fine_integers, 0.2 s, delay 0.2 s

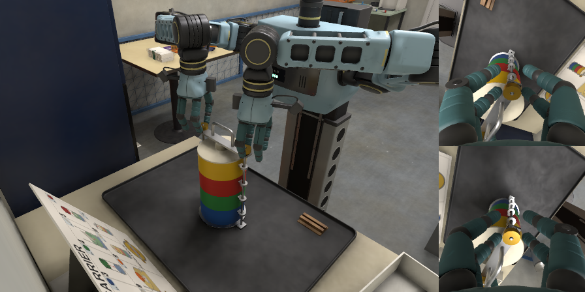R 467 -24 257, -1 0 -100, -89 -45 1, 29, tips 19 -22 131, 19 23 131, -19 23 131, -19 -23 131. L 451 153 255, 1 0 -100, 89 45 1, 29, tips 19 22 131, 19 -23 131, -19 -23 131, -19 22 131. Base. Camera 891 513 629, -57 -61 -55, -73 69 0
46714,-2361,25695,26705,-16503,-97,2880,1873,-2241,13131,1857,2259,13124,-1857,2290,13115,-1857,-2296,13127,45117,15310,25532,16483,26709,78,2873,1862,2223,13091,1857,-2270,13099,-1857,-2251,13102,-1857,2218,13057,0,0,0

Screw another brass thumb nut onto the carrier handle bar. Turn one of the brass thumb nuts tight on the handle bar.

46926,-2274,25667,27743,-14850,-24,0,1873,-269,12370,1857,-581,11915,-1857,-504,11902,-1857,543,11923,44341,14545,25570,7258,30572,6,0,1862,265,12339,1857,596,11807,-1857,632,11804,-1857,-518,11862,-7,-4,2
